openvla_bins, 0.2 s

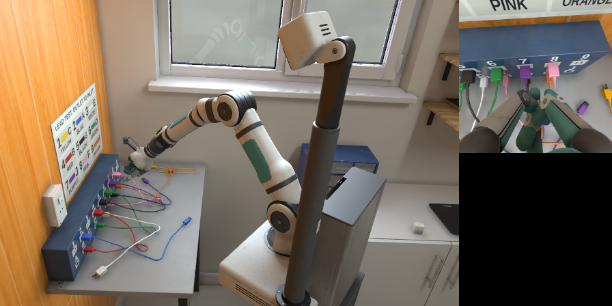R -424 83 1496, -73 57 37, 59 26 76, 22, tips 0 24 108, -23 9 81, 14 19 146, 4 -8 128, -23 -8 146. Base. Camera 944, 5 -88 -48

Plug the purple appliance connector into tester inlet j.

152 107 150 125 159 139 45 128 128 128 128 128 128 128 128 128 128 128 128 128 128 128 128 128 128
